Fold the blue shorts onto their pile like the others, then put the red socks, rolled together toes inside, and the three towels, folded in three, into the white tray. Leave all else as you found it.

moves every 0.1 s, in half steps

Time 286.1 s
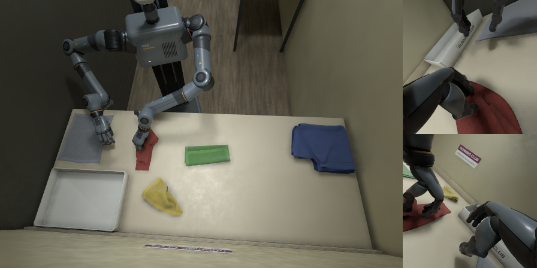C567 R366772361512593465528463411050t516514623i527580625m506580625r484580621e315722479 L406790361504600504560494579030t516476624i526431625m506430624r485430621e499716414

Lt500504500e513502502
L500502500
hold
hold
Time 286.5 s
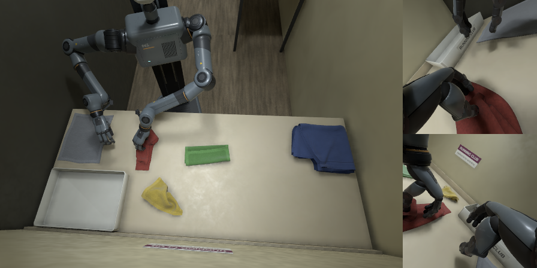C567 R366772361511593465528463411050t516514623i527580625m506580625r484580621e315722479 L406791361502600503560496580034t516479624i526428624m506428624r485428621e501717414

L500490500494500503500t501503499i500499500m500498500r500499500
L500480500490500507500t501504499i500498500r500498500
L500472503485500511500t501506499i500495500m500495500r500495500
L500466503481502515500t500503500i500497500m500497500r500497500
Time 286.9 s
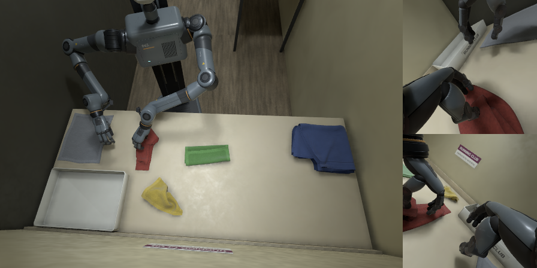C567 R366772361512593465528463411050t516514623i527580625m506580625r484580621e315722479 L405786361496600494561507579043t517483623i526425625m506424624r485424621e504718415

L504470507478504517500t500503501i500495500m500495500r500495500
L508478512478504517500
L516484521479504519500t500503500i500496500m500497500r500496500
L521488529481504517500t500502500m500498500
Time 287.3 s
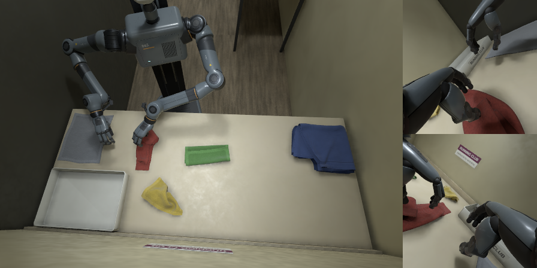C567 R366772361512593465528463411050t516514623i527580625m506580625r484580621e315722479 L407781363484597480561526575049t517486624i527421625m506420624r484420621e514725420

L524492535481504515500t500503500i500498500m500498500r500498500
L524494538484504512500i500498500m500498500r500498500e547536541
L525498537487504512500t500502500m500498500e545532541
L525500534488504511500i500498500r500498500
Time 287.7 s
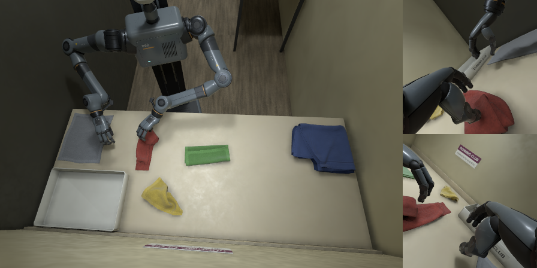C567 R366772361512593465528463411050t516514623i527580625m506580625r484580621e315722479 L413779371472591468559542569054t517489624i527418625m506418624r484418621e525733428

L520502528491504508500
L513500521494502505500
L507500510
hold
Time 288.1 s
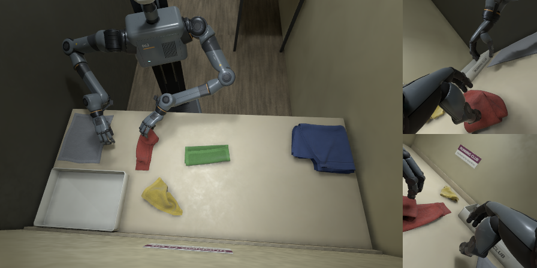C567 R366772361511593465528463411050t516514623i527580625m506580625r484580621e315722479 L415779375469588465558547566055t517489624i527417625m506417624r484417621e530738434

hold
hold
L503500500
R503498500 B500500499
L503500500 B501500497
